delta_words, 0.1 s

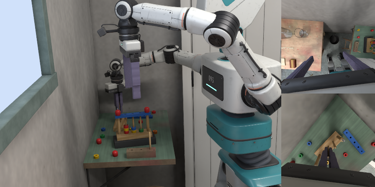R -156 666 1926, -1 100 -1, 85 1 53, 7. L -46 335 1186, 0 100 0, -21 0 98, 128. Base. Camera 750, -2 28 96, 100 6 0

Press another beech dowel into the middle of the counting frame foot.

R down 7 close 7 L right 0 B500500500
